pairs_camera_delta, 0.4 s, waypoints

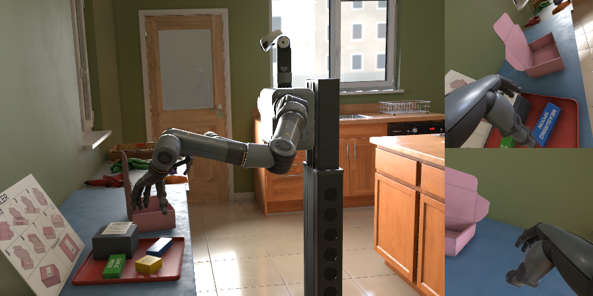R -207 104 2013, -29 92 -26, -95 -31 -2, 52, tips 17 12 124, 27 81 125, 6 81 125, -16 81 121. L -219 189 1364, 4 99 16, 74 8 -67, 92, tips 17 8 123, 29 -101 125, 6 -101 125, -17 -101 121. Base. Camera 1351, -4 -99 -16

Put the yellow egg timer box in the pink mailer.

R: position x=-3 y=+2 z=-1 rotation rx=+0.0 ry=+0.0 rz=-0.1 grip=-1 thumb thumb_x=+0 thumb_y=+0 thumb_z=+0 index index_x=+0 index_y=+0 index_z=+0 middle middle_x=+0 middle_y=+0 middle_z=+0 ring ring_x=+0 ring_y=+0 ring_z=+0 | L: position x=-1 y=+2 z=-1 rotation rx=+0.0 ry=+0.0 rz=-0.1 grip=+1 thumb thumb_x=+0 thumb_y=+0 thumb_z=+0 index index_x=+0 index_y=+0 index_z=+0 middle middle_x=+0 middle_y=+0 middle_z=+0 ring ring_x=+0 ring_y=+0 ring_z=+0 | base forward=+74 left=+5 turn_left=+8.1
